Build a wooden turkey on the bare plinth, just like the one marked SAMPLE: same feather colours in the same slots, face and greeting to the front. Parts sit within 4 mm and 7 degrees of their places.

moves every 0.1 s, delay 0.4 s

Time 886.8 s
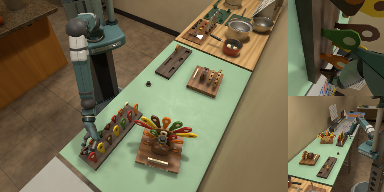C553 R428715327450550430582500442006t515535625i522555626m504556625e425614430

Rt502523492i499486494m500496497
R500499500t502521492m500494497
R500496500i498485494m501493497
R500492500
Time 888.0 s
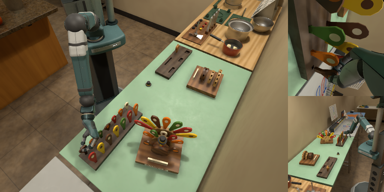C553 R428707327450550429582500442002t515537624i521554626m505554626e424607434

Rt503520493m500493496
Ri499489496
hold
hold
Rt502519493i499487495
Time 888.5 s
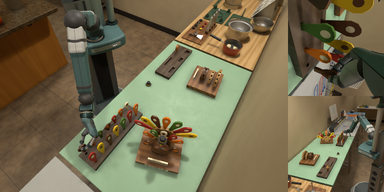C553 R428705327450550430582500442002t515537624i521554626m505554626e424606434

hold
hold
hold
hold
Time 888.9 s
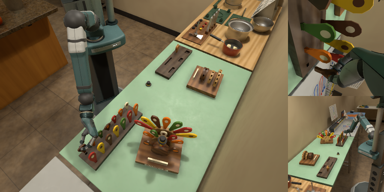C553 R428705327450550429582500442002t516537624i521555627m504555625e424606434

R501482501
R503464503
R510455507501499498500
R519453510502498497500
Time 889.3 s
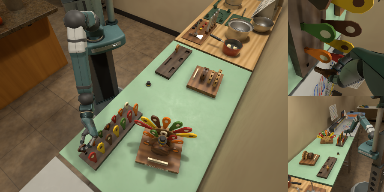C553 R428705327450550429582500442002t515537624i522555626m504555625e424606434

R528458514503498495500
R535463517504497494500
R540469520505497493500
R543474521505497493500
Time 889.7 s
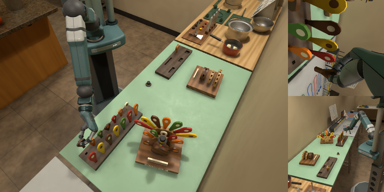C553 R433687330452552429582499443002t515537624i522555626m504555625e425594443

R544478522505496493500
R546481523506496492500
R547483524506497492500
R547486525507497492500
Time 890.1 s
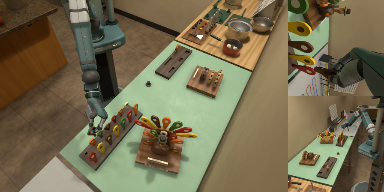C553 R450674338461561431585494447002t515537624i522555626m504555625e429584454

R547488526507497493500
R547490526507496493500
R548492527507497493500
R548493528508497493500
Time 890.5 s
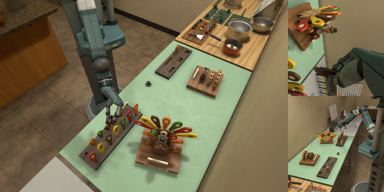C553 R469667348472571435586489450002t515537624i522555626m504555625e433579462

R548496529508497493500
R548498529508497494500
R547499529508497494500
R547501530509498494500
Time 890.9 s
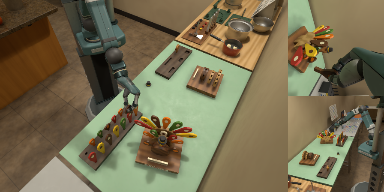C553 R489663360483580442587485453002t515537624i522555626m504555625e438576468

R547503531509498495500
R547505531509498495500
R546507531508498495500
R546508531508498496500
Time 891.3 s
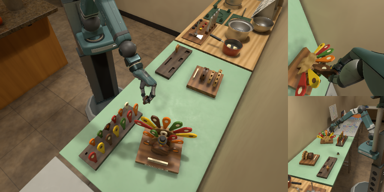C553 R509663373492587452587483454002t515537624i522555626m504555625e443576471

R545510531509498496500
R545512532509498497500
R545513532508498497500
R544514532508499497500
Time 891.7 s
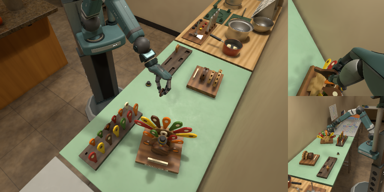C553 R529666386499593463588483455002t515537624i522555626m504555625e450579472

R543516531508499497500
R543517532508499498500
R543518532507499498500
R542519532507499498500
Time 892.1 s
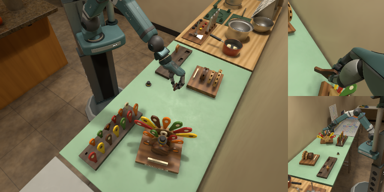C553 R547672399504597475588485455002t515537624i522555626m504555625e459583472

R541520532507499499500
R541522532507499499500
R540522531506499499500
R539522530506499499500
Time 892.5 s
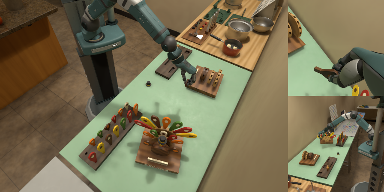C553 R565680413506599486588488454002t515537624i522555626m504555625e469591473

R535521528506500500500
R530519525505500500500
R518511515
R506504505
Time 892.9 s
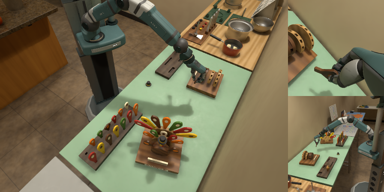C553 R582689426506600496589492455002t515537624i522555626m504555625e480602475

hold
R500499501500500499500
hold
R500500502
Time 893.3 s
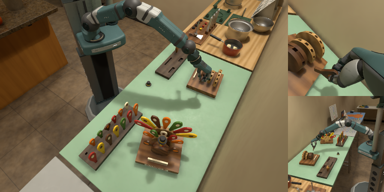C553 R591695433506600501589495455002t515537624i522555626m504555625e486610476

R503504506
R506508512501500499500
R507509514501500499500
R506507511501499499500
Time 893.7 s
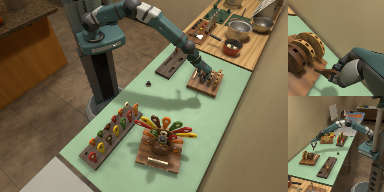C553 R591695433507600501589494454002t515537624i522555626m504555625e486610476

R503504506
R501501503
hold
hold
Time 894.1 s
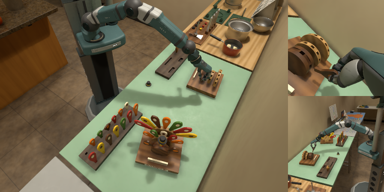C553 R594698438508600502589494455002t515537624i522555626m504555625e488612478

R500500500
R501500500
R502501502
hold
R501501502
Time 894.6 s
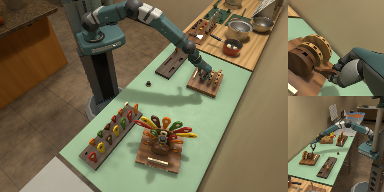C553 R594698439508600502589494455002t515537624i522555626m504555625e488612478

R501501502
R501502503
R502502503
R502502503500500500500
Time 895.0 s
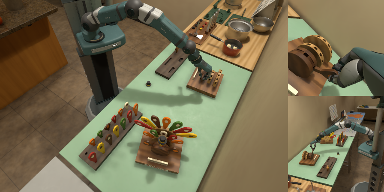C553 R595699439508600502589494455002t515537624i522555626m504555625e488612478

R501502504
R501502504500500499500
R502502504
R502502504
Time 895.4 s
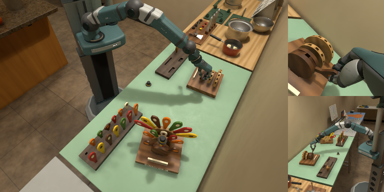C553 R595700441509600503589494456002t515537624i522555626m504555625e489613479

R502502504
R502502504500500500500
R502502504
R502502504500500500500
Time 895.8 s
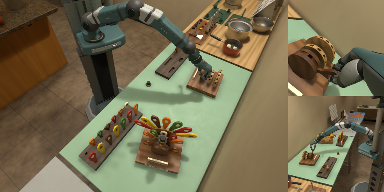C553 R596701442509600503589493456002t515537624i522555626m504555625e489613479

hold
R500501501500500500500
hold
hold
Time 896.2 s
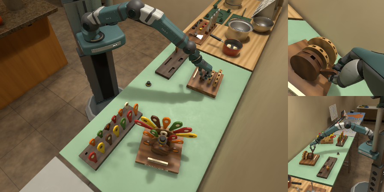C553 R597702444510599504590493456002t515537624i522555626m504555625e490614480

Rt502514495i499490496m500494497
Rt501505499i500497499m500498499
R500500501t500499500i500501500m500501500
Rt500497500i500503500m500503500
Rt500495500i500505500m500505500
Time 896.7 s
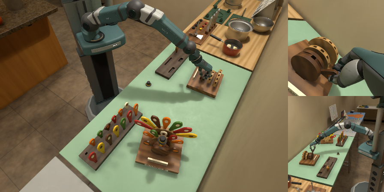C553 R597702444510599504590493456002t515537624i522555626m504555625e490614480

Rt500490500i500513499m500511500
R500500499t500493500i499510499m500508500
Rt500497500i499505499
hold
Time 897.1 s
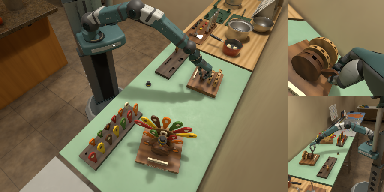C553 R597702444510599504590493456009t515534625i522558626m504558626e490614480

Ri500499500
R499497499
R496483497
R492468494499500500500
R482461486497500500500
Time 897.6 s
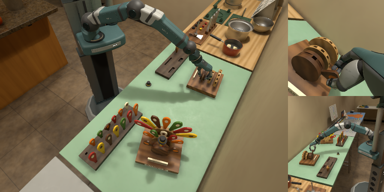C553 R597702444510599504590493456023t515528625i521567625m504566626e490614480

R473463478496500500500
R467469472496501500500
R464474469495501501500
R461479468494501501500
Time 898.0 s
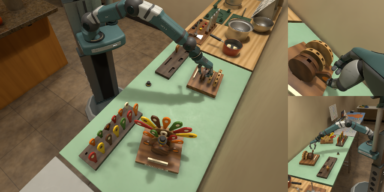C553 R593691441510600501590492456023t515528625i521566625m504566626e485606480

R460481467494501501500
R459483467494501502500
R458485467494501502500
R457487468493501502500
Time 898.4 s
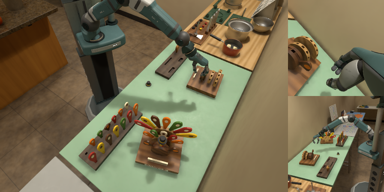C553 R578679428510599494589488456023t515528625i521566625m504566626e475593478

R456489468493501502500
R455490468493502502500
R455492469493502503500
R454493469493502503500
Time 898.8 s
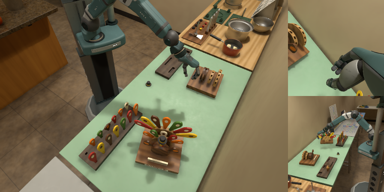C553 R561673415508598484588486456023t515528625i521566625m504566626e464585476

R453495469492502504500
R452497470492502504500
R452498471492502504500
R452499472492502505500
